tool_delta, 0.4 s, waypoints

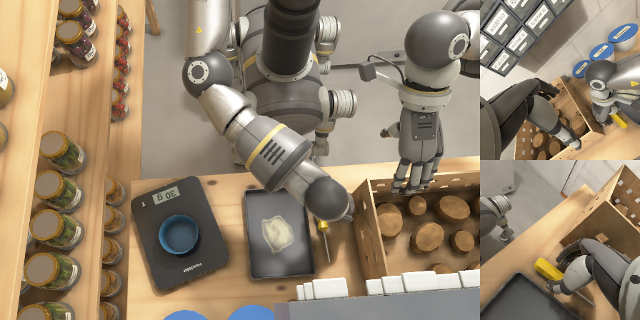R 181 811 206, -30 95 7, 95 29 13, 36, tips 13 15 104, 18 64 105, 3 64 105, -10 64 102, -23 66 92. L 243 566 218, 0 100 0, -7 0 100, 81, tips 13 10 103, 18 -89 104, 3 -89 105, -11 -90 102, -24 -88 86. Camera 847, -1 93 36, 100 1 0

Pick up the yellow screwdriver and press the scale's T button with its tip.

R500506519500500501490t500506500i500495500m500493500r500493500l500493500 L500500500
